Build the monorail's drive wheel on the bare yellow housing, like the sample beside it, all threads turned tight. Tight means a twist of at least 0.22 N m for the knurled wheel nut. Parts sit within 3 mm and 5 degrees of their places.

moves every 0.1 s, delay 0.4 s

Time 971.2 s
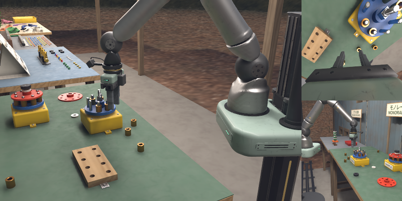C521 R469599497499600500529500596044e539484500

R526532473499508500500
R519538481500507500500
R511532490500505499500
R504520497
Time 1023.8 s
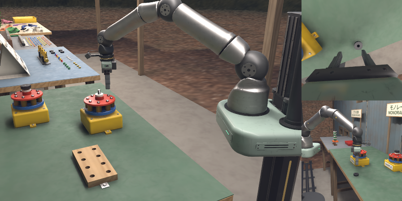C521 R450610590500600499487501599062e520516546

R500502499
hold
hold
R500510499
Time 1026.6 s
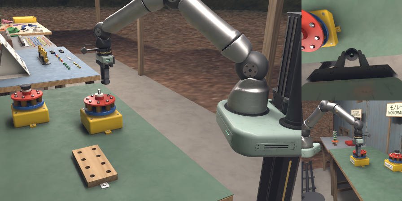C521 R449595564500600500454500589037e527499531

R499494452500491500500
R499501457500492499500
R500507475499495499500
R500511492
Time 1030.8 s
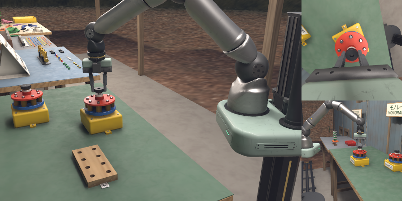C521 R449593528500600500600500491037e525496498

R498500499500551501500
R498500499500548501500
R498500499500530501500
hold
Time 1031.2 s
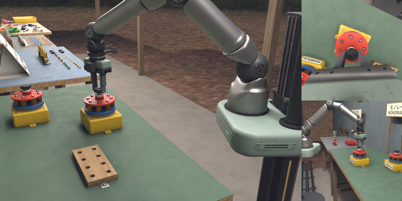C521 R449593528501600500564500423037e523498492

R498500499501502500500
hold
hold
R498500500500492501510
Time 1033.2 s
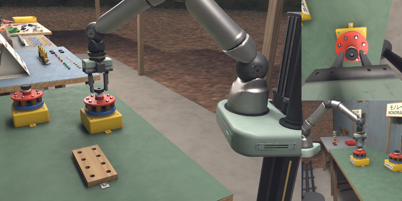C521 R449593528500600500584500555047e527494505

R499500500500449500500e501500510
R500500500500449500500
R500500500500449500500
R500500501500449500500
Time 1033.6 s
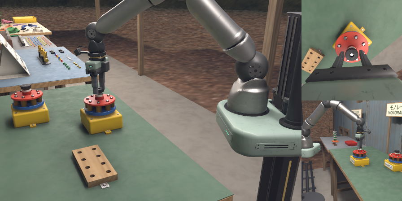C521 R449593528500600500511500599047e528493513

R500500500500449500500
R500500499500449500500
R500500500500449500500
R500500500500449500500
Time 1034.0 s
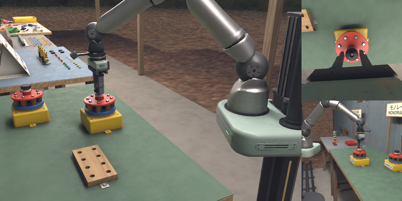C521 R449593528500600500438500579047e529493518

R500500500500449500500
R500500500500449500500
R500500500500449500500
R500500500500449500500
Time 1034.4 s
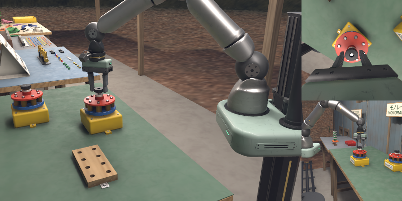C521 R449593528500600500401500513047e529494525

R500500500500453500500
R500500501500471500500
R500501500500490500500
hold
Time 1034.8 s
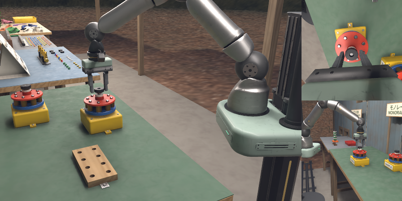C521 R449593528500600500420500440047e530495531

hold
R501500500500500500500
hold
R500499500500504500460
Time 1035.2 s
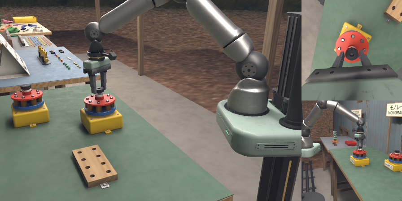C521 R449593528500600500447500415047e530496533

R500500500500512500460
R500500500500524501490
R500500500500539501490
R500500500500548500490
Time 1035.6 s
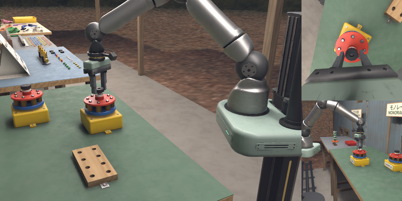C521 R449593528500600500445500417039e530496533

R500500500500551500500
R500500500500551501500
R500500500500551501500
R500500500500551501500
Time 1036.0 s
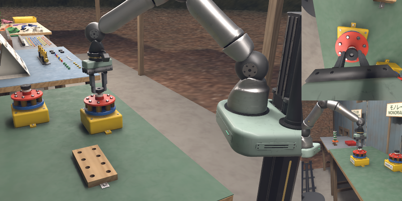C521 R449594528500600500410501456038e530495528

R500500500500551501500
R500500500500551501500
R500500500500552501500
R500500500500552501500
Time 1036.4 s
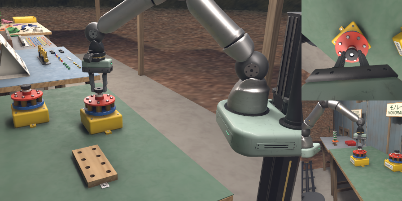C521 R449594528500600500405500532038e529493522

R500500500500551501500
R500500500500551500500
R500500500500551500500
R500500500501551500500
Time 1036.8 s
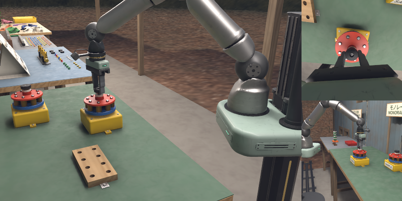C521 R449594528500600500455500589038e528493516

R500500500500551500500
R500500500500551500500
R500500500500551500500
R500500500500551500500
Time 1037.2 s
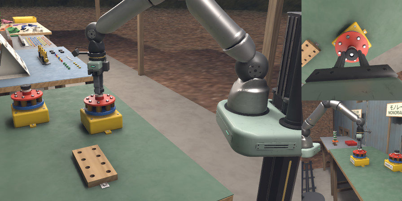C521 R449594528500600500531500595038e527493510

R500500500500551500500
R500500500500551500500
R500500500500551500500
R500500500500552500500
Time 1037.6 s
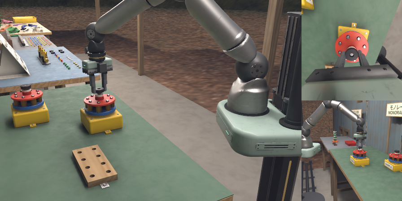C521 R449594528500600500584500555038e526494506

R500500500500552500500
R500500500500551500500
R500500500500551500500
R500500500500551500500
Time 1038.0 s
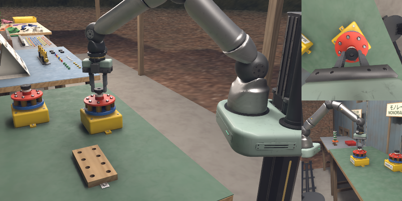C521 R449594528500600500598500480038e525495499

R500500500500551500500
R500500500500540500500e496508486
R500500500500519500500
hold
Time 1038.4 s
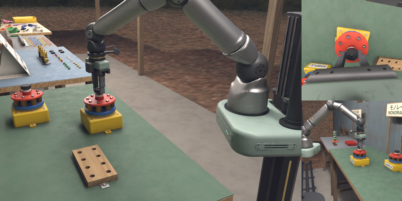C521 R449594528500600500548500412038e523498491

hold
R500500500500492500510
R500500500500482500500
R500500500500468500500
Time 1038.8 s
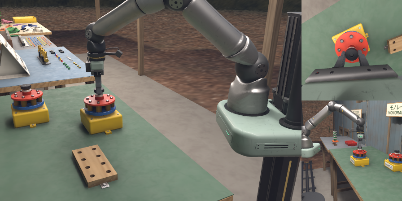C521 R449594528500600500513500401038e522500488

R500500500500455500500
R500500501500450500500
R500500500500449500500
R500500500500449500500
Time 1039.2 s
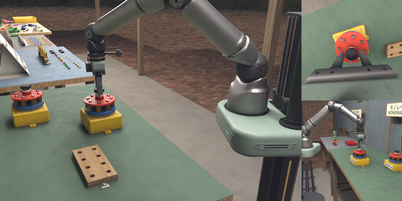C521 R449594528500600500539500408048e523499490

R500500500500449500500
R500500500500449500500
R500500500500449500500
R500500500500449500500
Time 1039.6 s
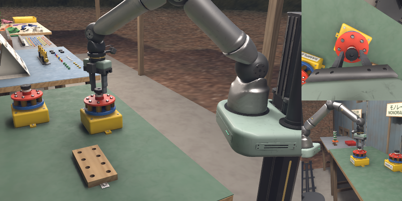C521 R449594528500600500588500453048e524497495

R500499500500449500500
R500500500500449499500
R500500500500449499500
R500500500500449500500
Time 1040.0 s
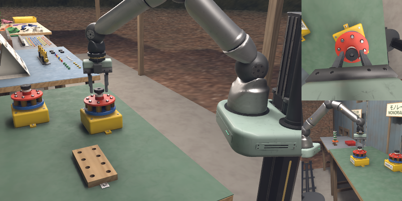C521 R449594528500600500593500538048e526494503

R500500500500449500500
R500500500500449500500
R500500500500449500500
R500500501500449500500
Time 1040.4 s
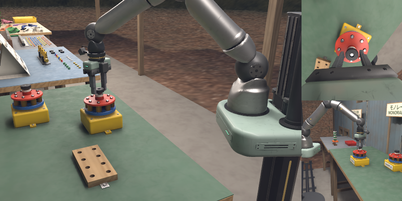C521 R449594528500600500540500592048e527493510

R500500500500449500500
R500500500500449500500
R500500500500449500500
R500500500500449500500
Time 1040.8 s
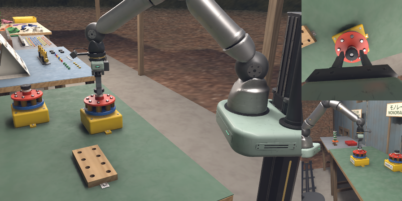C521 R449594528500600500473500596048e528493514

R500500500500449500500
R500500500500449500500
R500500500500449500500
R500500500500449500500
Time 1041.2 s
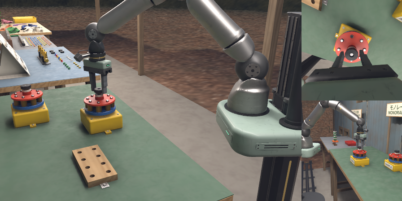C521 R449594528500600500409500541048e529493522

R500500500500449500500
R500500500500449500500
R500500500500453500500
R500501500500471500500
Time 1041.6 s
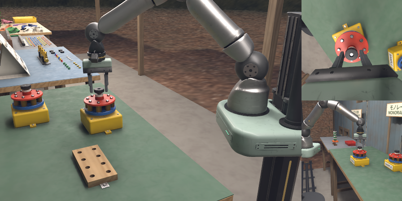C521 R449594528500600500406500465048e530495528

R500501500500490500500
hold
hold
R500500500500508500460
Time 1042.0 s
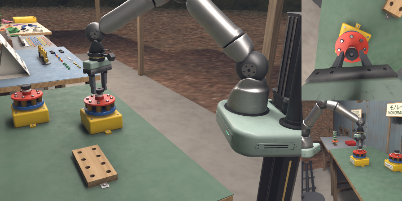C521 R449594528500600500446500416048e530496534

R500500500500518500460
R500500500500532500462
R500500500500545500500
R500500500500551500500
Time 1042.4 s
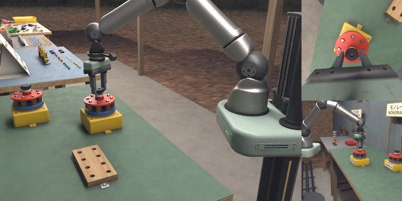C521 R449594528500600500443500418038e530496533

R500500500500551500500
R500500500500551500500
R500500500500551501500
R500500500500551501500
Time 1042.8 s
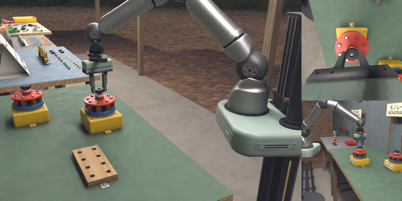C521 R449594528500600500406500465038e530495528

R500500500500551501500
R499500500500551501500
R499500500500551500500
R499500500500551500500
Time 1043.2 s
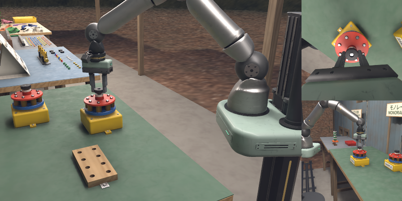C521 R449594528500600500405500532038e529494524

R499500500500551501500
R499500500500551501500
R499500500500551500500
R499500500500551500500
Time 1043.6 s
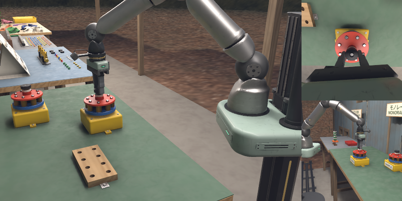C521 R449594528501600500455500589038e528493517

R499500500501551501500
R499500500501552500500e497502481
R499500501500551500500
R499500501500551500500
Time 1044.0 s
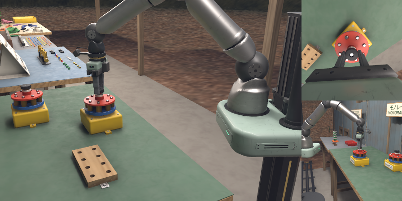C521 R449594528500600500539500592038e527493510

R500500501501551500500
R500500501501551500500
R500500501500551500500
R500500501500552500500
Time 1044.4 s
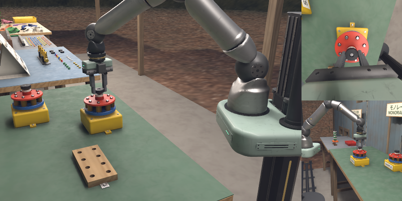C521 R449594528500600500593500538038e526495503

R500500501501552500500
R500500501500551500500
R500500501500551500500
R500500501500551500500
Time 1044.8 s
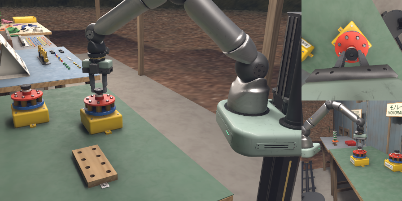C521 R449594528500600500592500461038e524496497

R500500500500547500500
R500500500500530500500
hold
hold
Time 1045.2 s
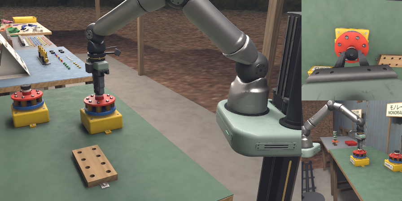C521 R449594528500600500548500412038e523498492

R500500500500500500500
hold
R500500500500499500510
R500500500500492500500
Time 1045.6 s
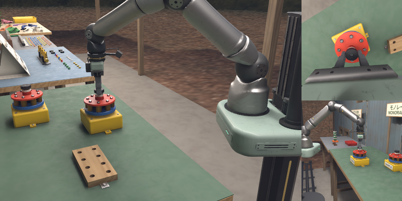C521 R449594528500600500513500401038e522500488

R500500500500483500500
R500500500500468500500
R500500501500455500500
R500500500500450500500
R500499500500450500500
R500500500500449500500
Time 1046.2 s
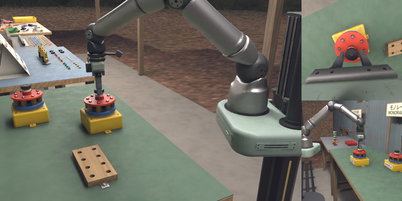C521 R449594528500600500532500405048e523499491

R500500500500449500500
R500500500500449500500
R500500500500449500500
R500500500500449500500
